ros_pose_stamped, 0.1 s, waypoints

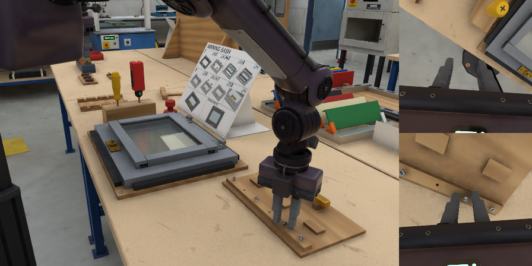R 210 -574 32, 0 0 -100, 1 -100 0, 21. L 384 245 268, 0 1 -100, -1 -100 -1, 40. Base. Camera -361 -764 452, 76 53 -37, 57 -82 0
right_pose: {position: {x: 0.2104, y: -0.5745, z: 0.0322}, orientation: {x: -1.000, y: -0.003, z: 0.001, w: 0.002}}
right_gripper: {position: 0.0208}
left_pose: {position: {x: 0.3841, y: 0.2451, z: 0.2679}, orientation: {x: -1.000, y: 0.005, z: 0.001, w: 0.003}}
left_gripper: {position: 0.0398}
base: {forward: 0.0000, left: 0.0000, turn_left: 0.000}

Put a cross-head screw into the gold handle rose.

right_pose: {position: {x: 0.2108, y: -0.5719, z: 0.0322}, orientation: {x: -1.000, y: -0.003, z: 0.000, w: 0.001}}
right_gripper: {position: 0.0000}
left_pose: {position: {x: 0.3840, y: 0.2457, z: 0.2677}, orientation: {x: -1.000, y: 0.005, z: 0.001, w: 0.002}}
